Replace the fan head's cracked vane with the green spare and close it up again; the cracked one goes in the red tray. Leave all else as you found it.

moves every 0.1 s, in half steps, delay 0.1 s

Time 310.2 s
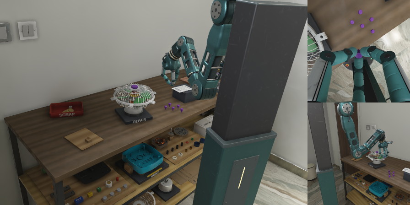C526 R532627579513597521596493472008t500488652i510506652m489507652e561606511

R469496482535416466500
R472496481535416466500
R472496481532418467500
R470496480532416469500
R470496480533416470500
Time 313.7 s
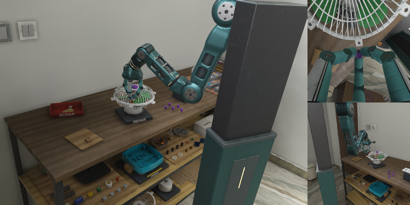C526 R482632539500600500576500435008t500488652i510506652m489507652e549605504

hold
hold
R500500500
R500502500
hold
hold
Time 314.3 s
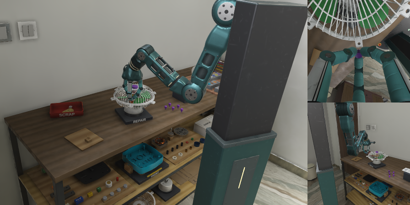C526 R482633539500600500577500436008t500488652i510506652m489507652e549605504

hold
R503508504t500518489i476486482m523486482
R504516506t500519489i475486481m525485482
R504520506
R501518503t500519489
R500516500
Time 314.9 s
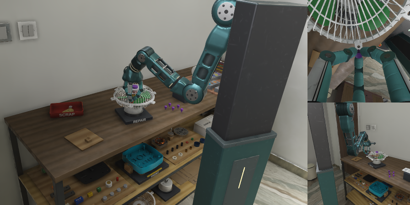C526 R482635540500600500577500436008t500488652i510506652m489506652e551605503

R500512500
R500510500
R500510500
R500512500
R500514500
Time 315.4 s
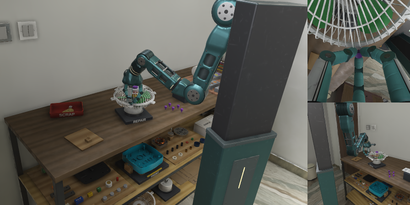C526 R482639540500600500577500436008t500488652i510506652m489506652e552606503

R500520500
R500524500
R500524500
R502526501499500497500
R502526501
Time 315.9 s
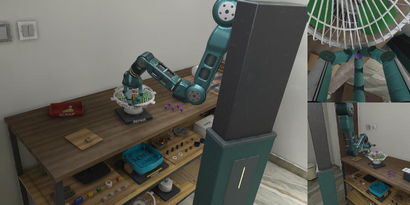C526 R482641540499600501577501436008t500488651i510506651m489507652e552606502

hold
hold
R502530501t500528481i466480470m535480469
R502534501t500532476i462478462m539478462
Rt500532476i461478461m539477461
hold
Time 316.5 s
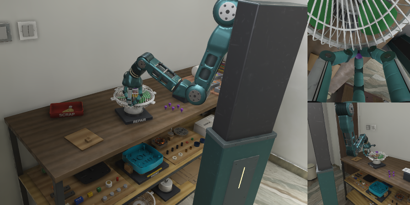C526 R482641540498600501577502436007t500489651i510506651m489506651e552606502

hold
R503520499t500517490i477487484m523487484
R503506499t500500501i499500500m501500500
R502500501t500499500i501500500m499500500
R502494501t500499500i501500500m499500500
